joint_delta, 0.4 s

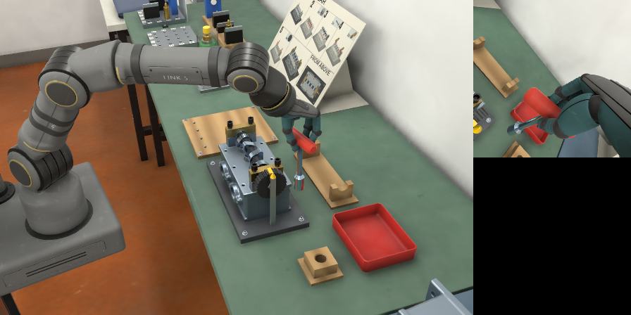R joints 59 27 25 65 11 59 -39, 502 -303 243, 1 -1 -100, 100 -7 1, 4, tips 13 29 104, 21 47 105, 5 45 105. Torso joints 515. Base. Camera 54 -957 784, 35 73 -59, 89 -46 -4

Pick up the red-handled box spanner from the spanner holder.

R470393524601520489533496t501506499i499496499m501498499
